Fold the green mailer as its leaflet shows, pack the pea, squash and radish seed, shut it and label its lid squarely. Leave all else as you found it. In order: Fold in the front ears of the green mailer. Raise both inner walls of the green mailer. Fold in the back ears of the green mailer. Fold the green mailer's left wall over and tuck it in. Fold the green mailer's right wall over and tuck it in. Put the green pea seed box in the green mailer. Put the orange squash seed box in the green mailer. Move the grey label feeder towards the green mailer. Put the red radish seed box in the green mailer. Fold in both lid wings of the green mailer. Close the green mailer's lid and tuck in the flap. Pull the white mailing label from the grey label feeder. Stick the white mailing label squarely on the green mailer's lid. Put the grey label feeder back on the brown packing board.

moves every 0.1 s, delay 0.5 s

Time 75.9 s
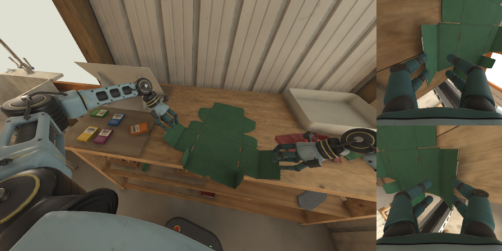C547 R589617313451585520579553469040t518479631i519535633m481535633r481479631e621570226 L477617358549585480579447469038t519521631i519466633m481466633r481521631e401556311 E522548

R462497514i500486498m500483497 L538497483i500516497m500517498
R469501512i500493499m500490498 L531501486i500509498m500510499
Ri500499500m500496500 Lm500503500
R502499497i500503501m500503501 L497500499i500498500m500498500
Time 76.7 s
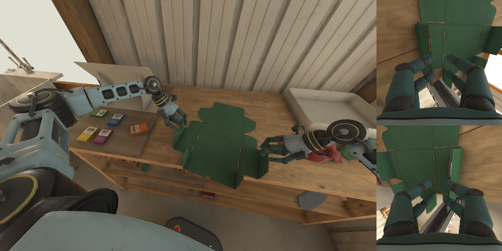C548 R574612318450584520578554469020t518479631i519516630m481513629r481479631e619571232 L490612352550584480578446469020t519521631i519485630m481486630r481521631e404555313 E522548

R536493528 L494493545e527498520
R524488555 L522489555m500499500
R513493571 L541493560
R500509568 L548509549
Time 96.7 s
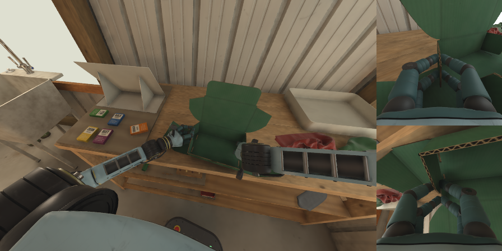C547 R558616321531579553414500550000t518493630i519505629m481508629r481498629e605544262 L501625355578513561561498421000t519506630i519494630m481495630r481507630e402603273 E522548

Ri497468476 L500501499500500500500
Ri497468476
R500504500i497468476
R503506506501497500500i497468476
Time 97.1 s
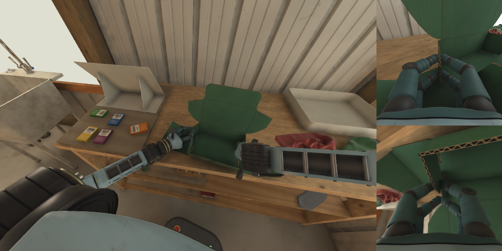C547 R558616321531579553414500550000t518493630i519505629m481508629r481498629e605544262 L501625355578509562562501422000t519506630i519494630m481495630r481507630e403604271 E522548

R506509514502495499500i497468476
R507511517502500499500i497468476
R506512516502508499500i497468476
R504512513501510500500i497468476 L500501500
R503511510500508501500i497468476
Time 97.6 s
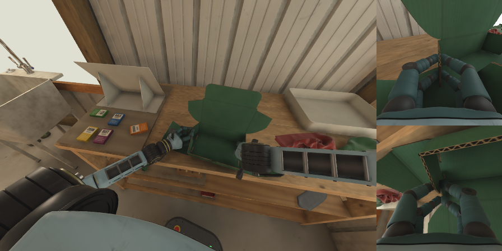C547 R558616321531579553414500550000t518493630i519505629m481508629r481498629e605544262 L501625355578509562562501421000t519506630i519494630m481495630r481507630e403604271 E522548

R502510507499504501500i497468476
R502509505498502501500i497468476 Lt500480488i500530479m500529480r500471480
Ri497468476 Lt500492496i500512494m500512494r500488494
R501506502499501501500i497468476 Lt500501500i500499500m500499500r500501500
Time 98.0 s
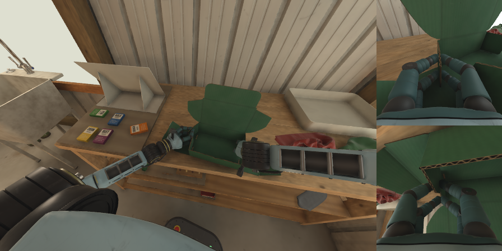C547 R560618325532578553414500551000t519493630i519505629m481508629r481498629e604546264 L501625355578509562562501422000t519506630i519494630m481495630r481507630e403604271 E522548

Ri497468476r500529477 Lt500503500i500497500m500497500r500503500
Ri497468476 Lt500504500i500496500m500496500r500504500
Ri497468476 Lt500512500i500488500m500488500r500512500
Ri497468476 Lt500512500
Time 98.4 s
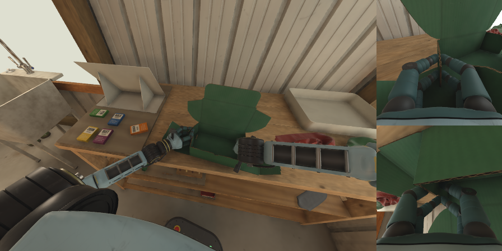C547 R560620328534579550417500555000t518493630i519505629m481508629r481499628e603547266 L501626355578509562562501422000t519507630i519493630m481494630r481507630e403605271 E522548

Ri497468476 Lt500507500i500492500r500507500
Ri497468476
Ri497468476
Ri497468476
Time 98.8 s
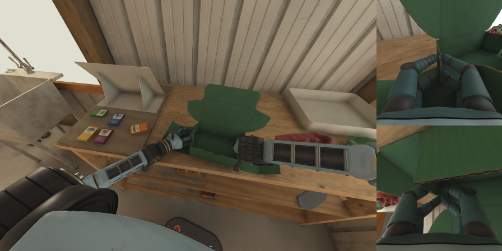C547 R560620328534580550417500556000t518493630i519505629m481508629r481499628e603547266 L501626355578509562562501421009t519513631i519488631m481488631r481513631e403605271 E522548

Ri497468476
Ri497468476
Ri497468476 L500499502498500502500
Ri497468476 L500498505496501504500
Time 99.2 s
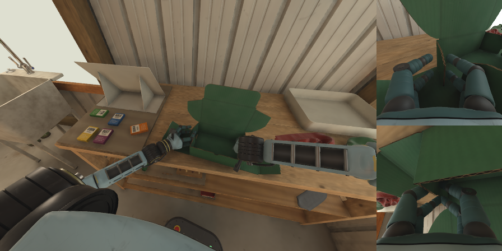C547 R560620328534580550417500556000t518493630i519505629m481508629r481499628e603547266 L501626355578509562562501421024t519520631i519480631m481480631r481520631e403605271 E522548

Ri497468476 L501496505492506509500
Ri497468476 L502495505489512515500
Ri497468476 L500493504485512522500e474434566
Ri497468476 L497493505482508528500e482434562
Ri497468476 L496491504480503532500
R501506500i497468477 L498491501479500534500
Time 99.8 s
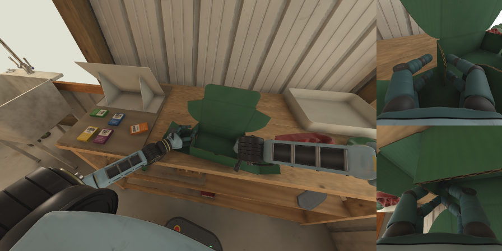C547 R560620328534580550417500556000t518493630i519505629m481508629r481499628e603547266 L501626356578512561562501421024t519520631i519480631m481480631r481520631e401602274 E522548

Ri497468477 L500490499478496534500
Ri497468476 L503490497478490532500
Ri497468476 L508491494478477527500
Ri497468477 L514492492480464522500
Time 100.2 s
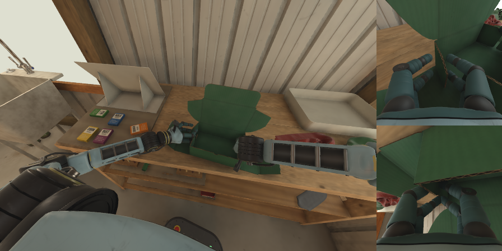C547 R561620328534580550417500556000t518493630i519505629m481508629r481499628e603547265 L502624357579537549553500415024t519520631i519480631m481480631r481520631e395585293 E522548

Ri497468477 L518493491484455516500
Ri497468477 L520494491489451510500
Ri497468477 L521496491494451505500e564516520
Ri497468477 L519496491497454502500t500503500i500497500m500497500r500504500e556504520
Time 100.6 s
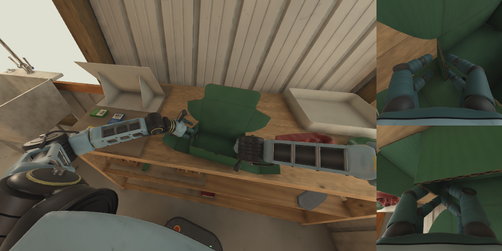C547 R560620328534580550417500556000t518493630i519505629m481508629r481499628e603547265 L502622357558571540557499418024t519520631i519480631m481480631r481520631e402582303 E522548

Ri497468477 L509485490497471501500e529485520
Ri497468477 L494471488495491500500t500505500i500495500m500495500r500505500e499474516
Ri497468477 L471467495489505496500t500507500i500493500m500493500r500507500
Ri497468477 L452471506483511492500
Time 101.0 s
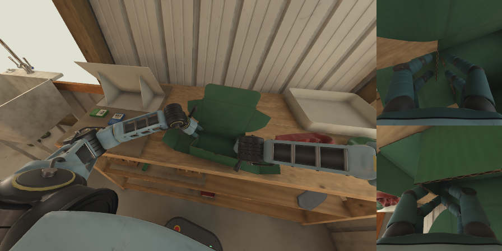C547 R560620328534580550417500556000t518493630i519505629m481508629r481499628e603547265 L506621354523586545590499456024t519520631i519480631m481480631r481520631e421590311 E522548

Ri497468477 L439479517479510488500
Ri497468477 L433486525477509485500t500505500i500495500m500495500r500505500
Ri497468477 L431495528477507484500t500505500i500494500m500494500r500505500
Ri497468477 L431504530478506484500
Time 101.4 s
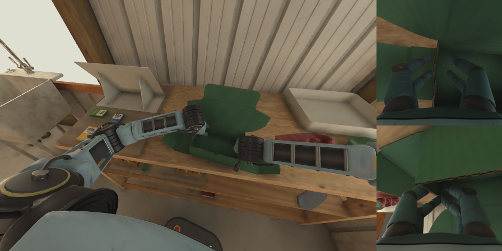C547 R560620328534580550417500556000t518493630i519505629m481508629r481499628e602547265 L507616351512588546597499477032t519524631i519476631m481476631r481524631e425584316 E522548

Ri497468477 L431512531481505485500m500497500r500503500
Ri497468477 L433518530483504486500
Ri497468477 L443528525486503489500
Ri497468477 L456535519489502491500
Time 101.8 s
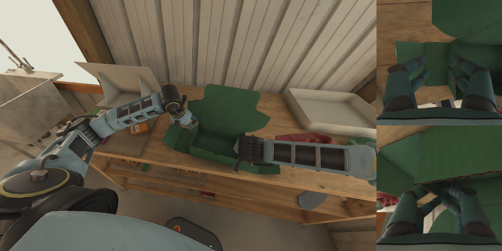C547 R560620328534580550417500556000t518493630i519505629m481508629r481499628e603547265 L490610355526593525593482469045t519531631i519470631m481470631r481530631e406576310 E522548

Ri497468477 L472534512
Ri497468477 L484526507496501497500
Ri497468477 L493515503
Ri497468477
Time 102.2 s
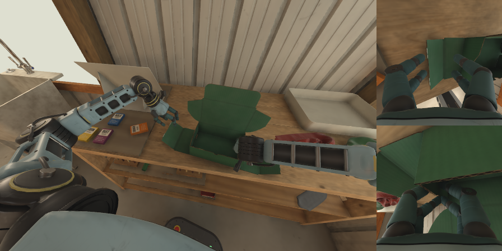C547 R560620328534580550417500556000t518493630i519505629m481508629r481499628e603547265 L469614363542591503587461470051t519533631i519466631m481466631r481534631e397572304 E522548

Ri497468477
Ri497468477 L500501500
Ri497468477
Ri497468477
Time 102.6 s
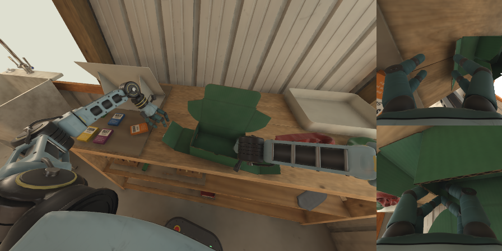C547 R561620328534580550417500556000t518493630i519505629m481508629r481499628e603547265 L460623367548588495584453472051t519533631i519466631m481466631r481534631e398574303 E522548

Ri497468477
Ri497468477
Ri497468477
Ri497468477 L501500501
Ri497468477
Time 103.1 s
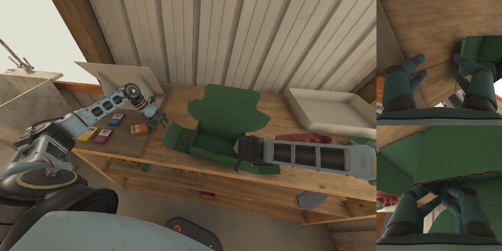C547 R560620328534580550417500556000t518493630i519505629m481508629r481499628e603547265 L460624367548588495584453472051t519533631i519466631m481466631r481534631e398574303 E522548

Ri497468477
Ri497468477
Ri497468477
Ri497468477
Ri497468477
Ri497468477 L500503499502499504500t500503500i500497500m500497500r500503500
Ri497468477 L499509497504499512500
Ri497468477 L501513495506498516500t500505500i500496500m500495500r500505500
Ri497468477 L508510493506498514500i500497500
Ri497468477 L514504492504498505500t500505500i500495500m500495500r500505500
Ri497468477 L518498492501499494500
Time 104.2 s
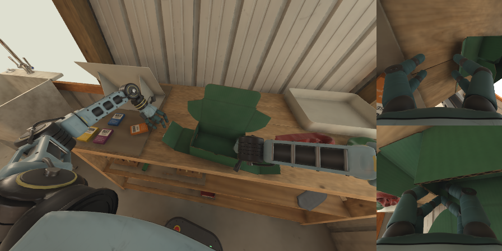C547 R560620328534580550417500556000t518493630i519505629m481508629r481499628e603547265 L460625368547588495584453472052t519534631i519465631m481466631r481534631e398574303 E522548

Ri497468477 L521494492497499483500t500506500i500495500m500495500r500505500
Ri497468477 L525492491494499474500t500506500i500496500
Ri497468477 L531489490493498468500t500506500i500496500m500496500r500504500
Ri497468477 L538487488493497466500t500505500r500503500
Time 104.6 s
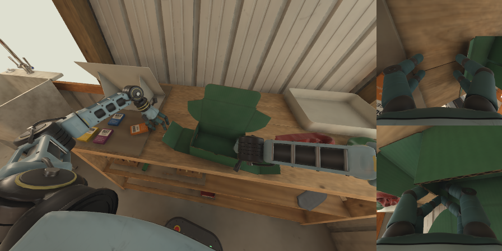C547 R560620328534580550417500556000t518493630i519505629m481508629r481499628e603547265 L460628366535594500590466471060t519539631i519462631m481462631r481538631e398574303 E522548

Ri497468477 L544487486494496467500t500502500i500498500r500503500
Ri497468477 L547489484495495469500
Ri497468477 L548492484496495473500t500499500
Ri497468477 L545494484497494477500t500498500r500503500
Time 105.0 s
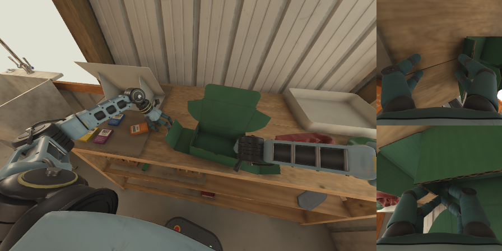C547 R561620328534580550417500556000t518493630i519505629m481508629r481499628e603547265 L467626364550587499583451473071t519544631i519457631m481457631r481543631e396575301 E522548

Ri497468477 L540495486498494482500t500497500i500504500m500503500r500497500
Ri497468477 L534494488500494488500t500490500i500516499m500515499r500485499
Ri497468477 L529492490502494494500t500483499i500527497m500526497r500473497
Ri497468477 L527490490504495501500t500486499i500522497m500524497r500477497
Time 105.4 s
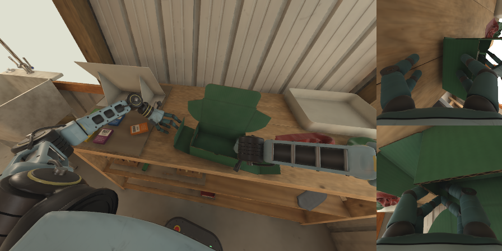C547 R561620328534580550417500556000t518493630i519505629m481508629r481499628e603547265 L482622359579562497560423480076t519547631i519455631m481455631r481544631e397580298 E522548

Ri497468477 L528488489506495508500t500501500i500500501m500500501r500498500
Ri497468477 L529485488510495517500t500506501i500496501
Ri497468477 L527485489513494522500t500504501i500494501m500496501r500501500
Ri497468477 L525486490514494524500i500498500
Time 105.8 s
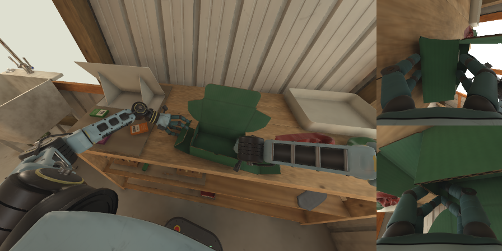C547 R561620328534580550417500556000t518493630i519505629m481508629r481499628e603547265 L492620356587549500549414484063t519540631i519461631m481461631r481539631e398584296 E522548

Ri497468477 L522490493514494521500m500501500r500500501
Ri497468477 L517495496514494517500
Ri497468477 L514500497514494516500t500498500i500504500m500504500r500496500
Ri497468477 L512505498515494518500t500494499i500509499m500510499r500490499
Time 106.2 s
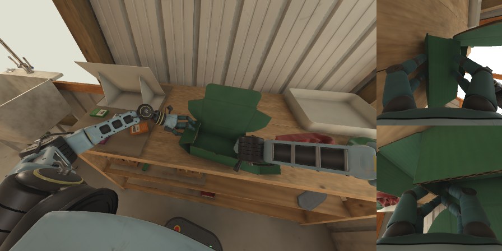C547 R561620328534580550417500556000t518493630i519505629m481508629r481499628e603547265 L501616353580560510560423481056t519536631i519464631m481463632r481535631e398581299 E522548

Ri497468477 L511508498516494521500i500509499
Ri497468477 L509510499518494523500t500495499i500507499m500509499r500491499
Ri497468477 L508510500520494522500
Ri497468477 L505510501520495519500
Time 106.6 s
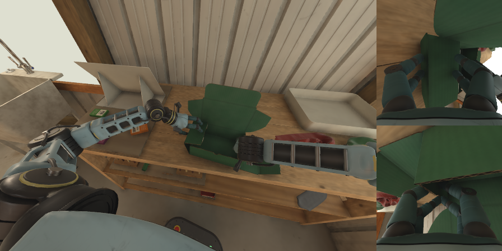C547 R560620328534580550417500556000t518493630i519505629m481508629r481499628e603547265 L506614351566571522575438475055t519536631i519465631m481461632r481536632e402581304 E522548

Ri497468477 L503509501519496515500r500496499
Ri497468477 L501508502517497513500t500495500i500506499m500508499r500492499
Ri497468477 L500508502515497511500
Ri497468477 L499508502514498509500t500496500
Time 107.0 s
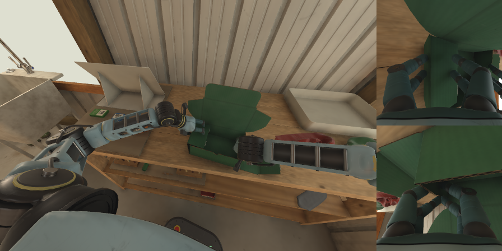C547 R561620328534580550417500556000t518493630i519505629m481508629r481499628e603547265 L509617351546579540588463471039t519529630i519473630m481469631r481529631e411584309 E522548

Ri497468477 L499507502512498508500t500498500i500504500r500493499e508503503
Ri497468477 L499507501511499508500t500495499i500507499m500507499r500490498e507489511
Ri497468477 L498505502510499507500t500494499i500507499m500507499r500489498e506476518
Ri497468477 L497504502508500505500t500494499i500507499m500507499r500489498e502470519
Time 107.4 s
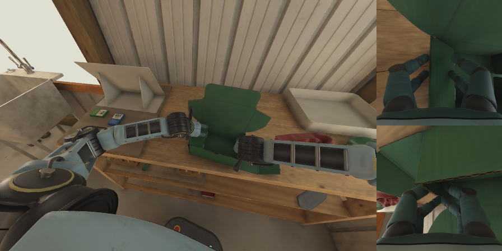C547 R560620328534580550417500556000t518493630i519505629m481508629r481499628e603547266 L509619352534576555593480470034t519526630i519476630m481473630r481526630e416587310 E522548

Ri497468477 L496503503505500502500t500494499i500508498m500508498r500489497e499473514
Ri497468477 L495504502t500495499i500509497m500508498r500488497e497482508
Ri497468477 L496506501501500501500t500496499i500509497m500508498r500486496e499486506
Ri497468477 L496511499501500505500t500497499i500509496m500508497r500485495e504485509
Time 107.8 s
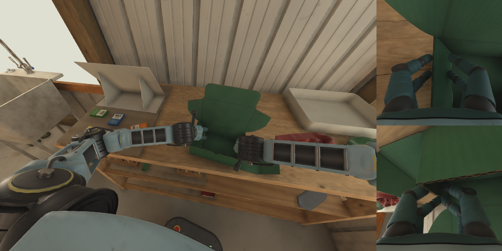C547 R560620328534580550417500556000t518493630i519505629m481508629r481499628e603547266 L509621352526571565595492470023t519521630i519481629m481479630r481522630e418586313 E522548

Ri497468477 L495514499502500507500i500509496m500508497r500483495e510483511
Ri497468477 L496515499501500507500t500497499i500510496m500508497r500482494e509487509
Ri497468477 L497514499t500497499i500510496m500508497e506492506
Ri497468477 L498511499t500496498i500510496m500507497e504496503
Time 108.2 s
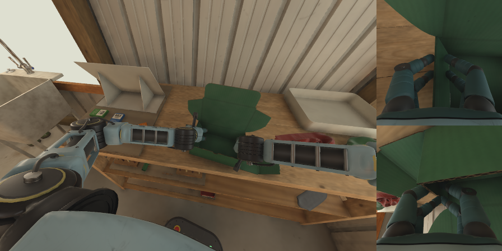C547 R560620328534580550417500556000t518493630i519505629m481508629r481499628e603547266 L508621353525568569595497469011t519514628i519486629m481485629r481521630e418579316 E522548

Ri497468477 L498510499t500495498i500510496m500507497r500486495e503497502
Ri497468477 Lt500495498i500511495m500508497r500486494
Ri497468477 Lt500494498i500512495m500509497r500485494
Ri497468477 Li500513494m500511495r500483492
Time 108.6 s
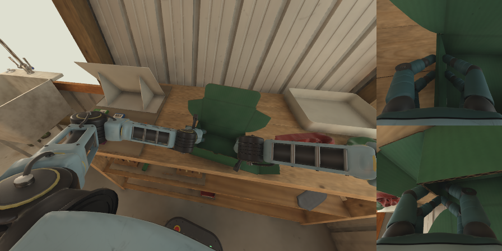C547 R560620328534580550417500556000t518493630i519505629m481508629r481499628e603547266 L507624353521567571595502470007t519512628i519489627m481488627r481516629e420575319 E522548

Ri497468477 Lt500494497i500514493m500512494r500482491
Ri497468477 Lt500493497i500515493m500513494r500481491
Ri497468477 Lt499492497i500516492m500514493r500480490
Ri497468477 Li500517491r500480489
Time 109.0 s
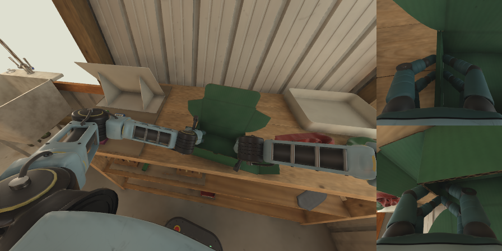C547 R560621328534580550417500556000t518493630i519505629m481508629r481499628e603547266 L507625353520568571595503470005t519511627i519490627m481490627r481513628e421573320 E522548

Ri497468477 Lt500491496i500518491m500515492r500479489
Ri497468477 Li500519490m500516491r500479488
Ri497468477 L499508498t500491496
Ri497468477 L499509498t500493497i500515493m500512494r500482491
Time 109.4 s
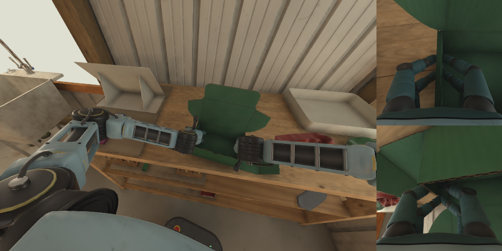C547 R560621328534580550417500556000t518493630i519505629m481508629r481499628e603547266 L507625353520568571595503470004t519511627i519491627m481491627r481512628e421573320 E522548

Ri497468477 L499510498t500495498i500513494m500510495r500485492e500499501
Ri497468477 L499511498t500496498i500511495m500509496r500486493e501498501
Ri497468477 Lt499497499i500510496m500508497r500487494
Ri497468477 Lm500507497r500488494
Ri497468477 L499511499i500509496m500506497r500489495
Ri497468477 Lt500497499
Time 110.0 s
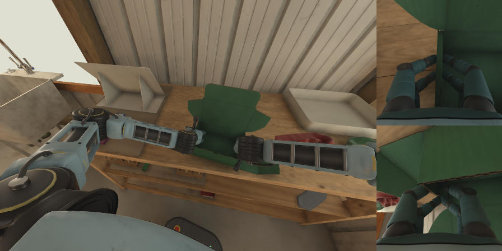C547 R560621328534580550417500556000t518493630i519505629m481508629r481499628e603547266 L507625353520568571595504470003t519511627i519491627m481491626r481511628e421573320 E522548

Ri497468477 Lt500498499i500509496r500490495
Ri497468477 L499510499m500506498
Ri497468477 Li500508497r500490496
Ri496468477 L499511499t500500501i500505498m500503499r500493497
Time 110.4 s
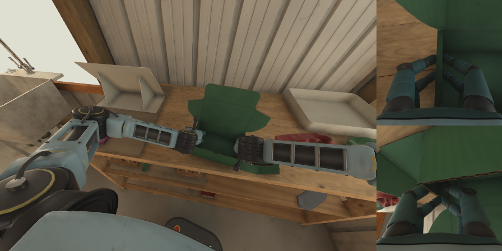C547 R560621328534580550417500556000t518493630i519505629m481508629r481499628e603547266 L507625353519568570595503470004t518511627i519490627m481490627r481511628e422572321 E522548

Ri496468477 L499512499t500501501i500503499m500501500r500496498e501502500
Ri496468477 L499513499t500502501i500502499m500499500r500497499e501502500
Ri496468477 L499514500t500502501i500501500m500498501r500498500e502500501
Ri496468477 L499514500t500503501i500501500r500499500e502502500
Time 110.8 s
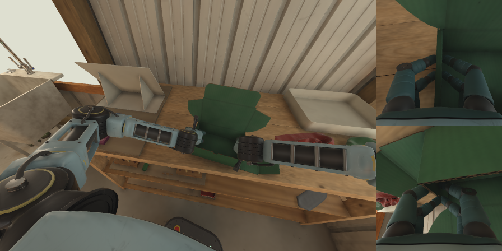C547 R560621328534580550417500556000t518493630i519505629m481508629r481499628e603547266 L507626353519569569595503470005t519511627i519490627m481490627r481511628e422572321 E522548

Ri496468477 L499514501i500501500m500498501e502500501
Ri496468477 Lt500497500i500505499m500503500r500495499
Ri496468477 Li500505499m500503500r500496499
Ri496468477 L498512501t500497500
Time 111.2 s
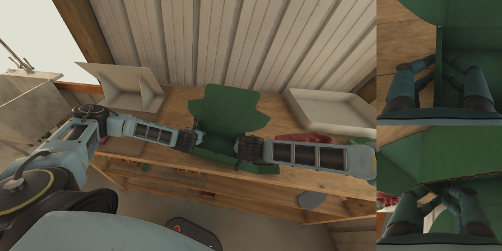C547 R560620328534580550417500556000t518493630i519505629m481508629r481499628e603547266 L507626352519571568595503470008t519513628i519488628m481488628r481511628e422571322 E522548

Ri496468477
Ri496468477
Ri496468477
Ri496468477
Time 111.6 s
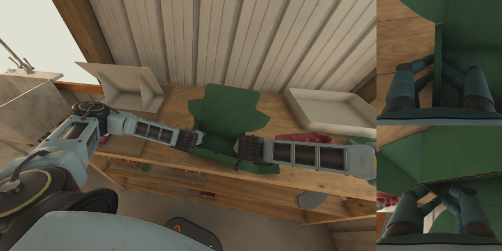C547 R560620329534580550417500556000t518493630i519505630m481508629r481499628e603547266 L507627352519572567595503470007t519512629i519488629m481488629r481511628e423569323 E522548

Ri496468477
Ri496468477 Li500504499
R496506501499499500500t501523486i496470479m500469478r500527479 L499510501t500495498i500513495m500510496r500489496
R492506503499498500500t501522487i496471481m500470480r500526481 L499508501t500488494i500522489m500520490r500479489
R489506504t501521487i496472482m500471481r500525482 L499507501t500487493i500524487m500522488r500477487
R488505504t501520489i498474484m500473483r500523484
R490504503t501510495i498487493m500486493r500512493
R493501502t501500500i500501500m500501500r500499500 L499507501
R496500501t500498500i500503500m500502500r500498500 L499506501
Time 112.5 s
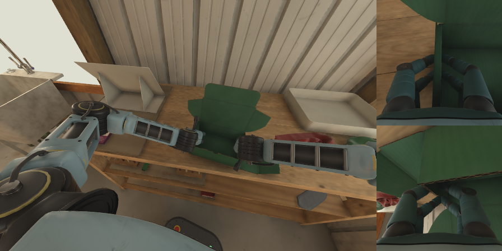C547 R559620329533580551416500555000t518493630i519506630m481508629r481499628e602547266 L507627352518572567595504470004t519509628i519489629m481490628r481509628e423569323 E522548

Rt500497499i500504500m500504500r500496500 L499504501t500489495i500522488m500520489r500479488
Rt500492499i500510500m500507500r500487501 L499502501t500495497i500511495m500510495r500489495
Rt500493500i500509501m500503501r500487502 L499500501t500501500i500499500m500499500r500501500
R499486496501502502500t500487501i500514501m500511501r500477502 L499498501t500502500i500498500m500498500r500502500
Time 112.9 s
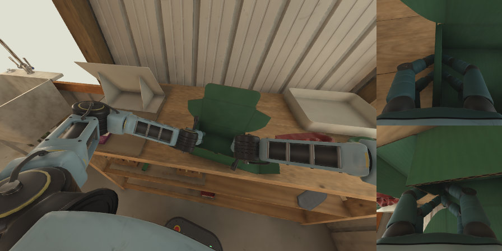C547 R557620329533580550416500554000t518491631i519507630m481510630r481497628e600547268 L507627352518572567595504470004t519509628i519489629m481490628r481509628e423569322 E522548

R501464492502506505500t500487501i500514501m500514501r500473501 L499496501t500503500i500497500m500497500r500503500
R508453486504517515500r500483501 L499495500
R517456482508531527500r500495501 L499494499
R526469479510544538500i500503500r500503501 L500494498
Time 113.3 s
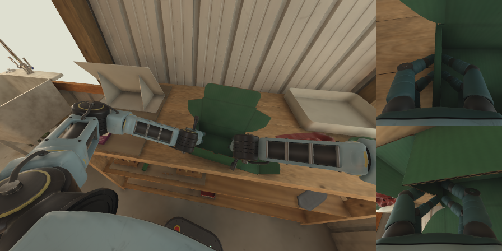C547 R556620329533580550416500554015t518484630i519515630m481515630r481489629e600547267 L506626351518572567595504470006t518510628i519488629m481489629r481510629e422569322 E522548

R532480480512552544500
R536489482510557546500 L501498499
R537495485508558546500 Lt500502501i500498501m500498501r500502501
R538499487505559545500 Lt500504502i500497502m500496502r500504502
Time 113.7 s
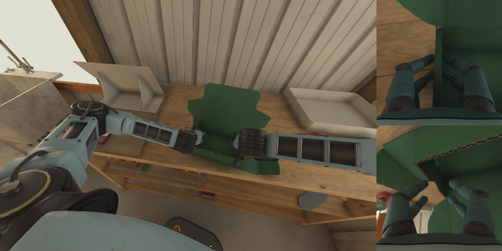C548 R558609325530582549425489565040t518471631i519527631m481528631r481467631e605543261 L506625352520569570595504470011t518513628i519486629m481486629r481513629e422568321 E522548

R538501489502560544500 Lt500504502
R539502491499561543500 Lt500504501i500497501m500496501r500504501
R539503492497562542500 Lt500503501i500497501m500497501r500503501
R539504494494562541500
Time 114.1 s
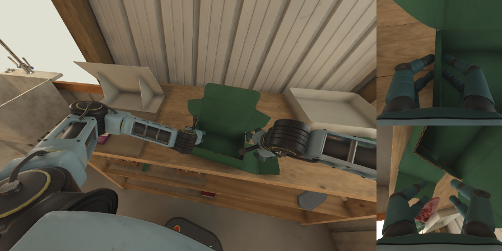C547 R569604320514588545493456590041t518471631i519529631m481529631r481471631e616547246 L506624352520568570595504469013t518514629i519485629m481485629r481514629e421568321 E522548

R539504496492562540500e505504476
R538506499488562539500 Lr500501500
R538507502485563538500t500499500i500502500m500502500r500499500 Lr500501500
R541513504483558537500t500495500i500505500m500505500r500495500
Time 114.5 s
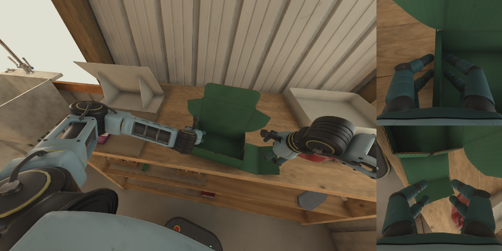C547 R580605317499592539565471570041t518471631i519529631m481529631r481471631e621551232 L506624352520568570595503469021t518519630i519481631m481481631r481518631e421568321 E522548

R547522504481550536500i500505500m500505500
R546533503484536532500
R539543501488520525500
R527543500493508517500
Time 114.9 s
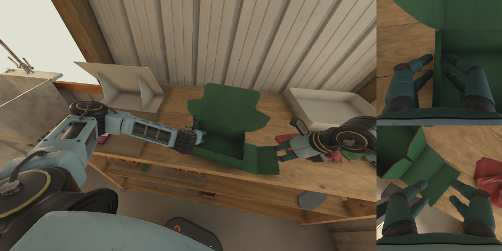C547 R590607317486593534597507523042t518471631i519529631m481529631r481471631e623553226 L506624352520568570595504469023t518519631i519481631m481481631r481519631e421568321 E522548

R516534499
R508521499499500504500
hold
hold
